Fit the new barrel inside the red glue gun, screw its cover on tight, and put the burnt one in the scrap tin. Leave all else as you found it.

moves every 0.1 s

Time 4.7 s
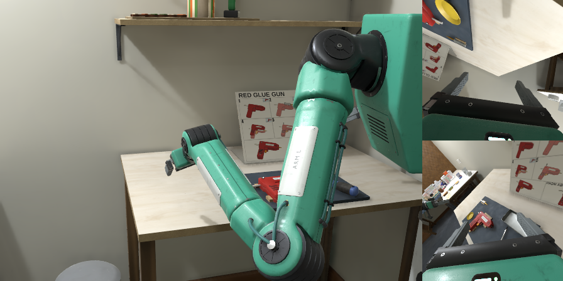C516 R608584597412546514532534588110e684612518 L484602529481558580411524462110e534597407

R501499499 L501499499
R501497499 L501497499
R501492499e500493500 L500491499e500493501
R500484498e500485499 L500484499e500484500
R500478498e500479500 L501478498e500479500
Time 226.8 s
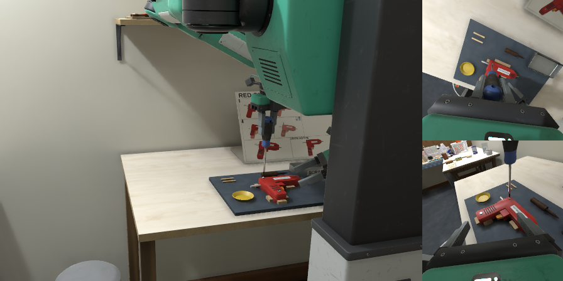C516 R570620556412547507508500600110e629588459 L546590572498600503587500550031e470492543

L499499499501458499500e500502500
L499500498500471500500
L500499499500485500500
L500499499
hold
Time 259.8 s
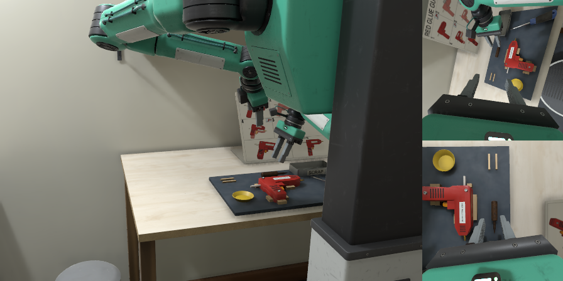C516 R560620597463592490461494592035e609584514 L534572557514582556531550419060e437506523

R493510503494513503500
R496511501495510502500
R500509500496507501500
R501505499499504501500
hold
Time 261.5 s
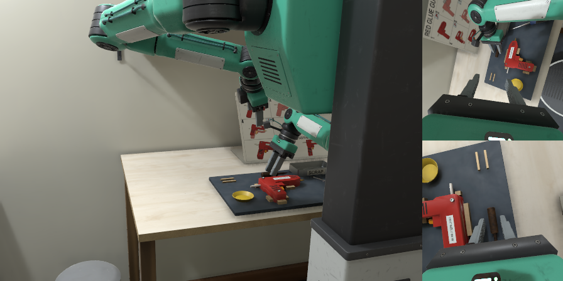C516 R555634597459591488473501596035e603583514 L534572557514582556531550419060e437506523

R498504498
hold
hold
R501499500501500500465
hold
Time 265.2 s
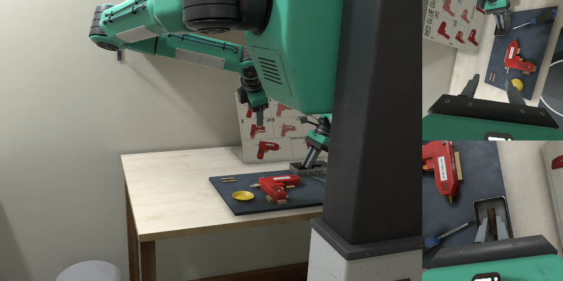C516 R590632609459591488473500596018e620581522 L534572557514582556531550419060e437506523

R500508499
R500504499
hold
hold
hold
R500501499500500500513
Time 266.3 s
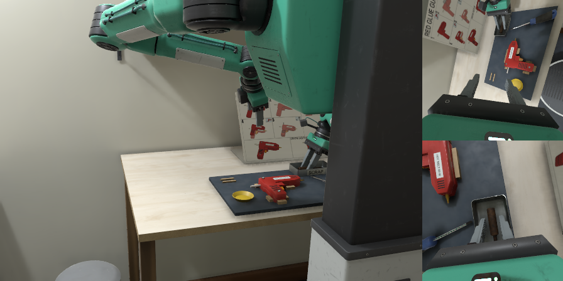C516 R589633609459591489473500596031e620581522 L534572557514582556531550419060e437506523

R500482498500500500505
R501474497e504499502
R504469494500500500509
R509467488
R513467482500500501506
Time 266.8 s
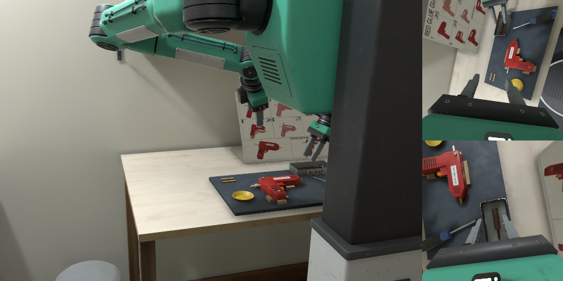C516 R591619606459591489473500596045e622582520 L534572557514582556531550419060e437506523

R515469479
R513475480e519502492
R510482486e526499496
R506490491e520498500
hold
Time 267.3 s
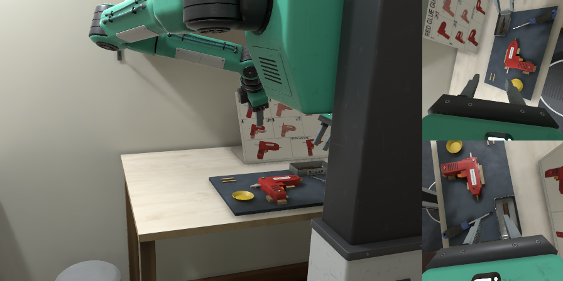C516 R598608598459591489473499596051e632583515 L535572557514582556531550419060e437506523

R500499498499500500500
hold
hold
hold
hold
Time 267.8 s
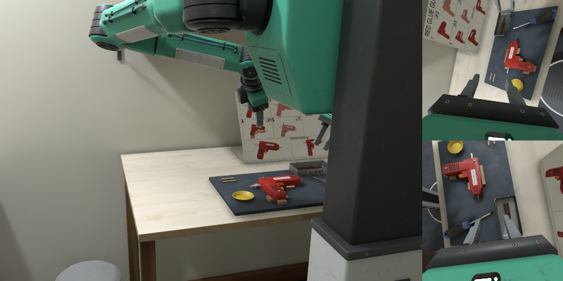C516 R598608598459590488473500596051e632583515 L534572557514582556531550419060e437506523

hold
hold
hold
hold
hold
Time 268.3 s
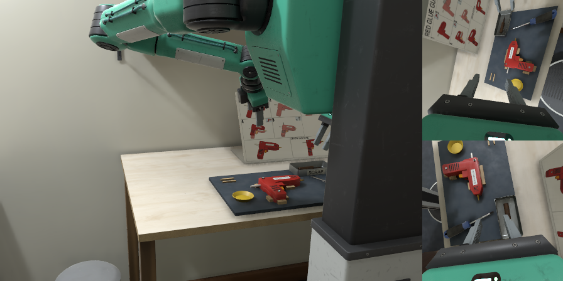C516 R598608598459590488473500596051e632583515 L535572557514582556531550419060e437506523

done
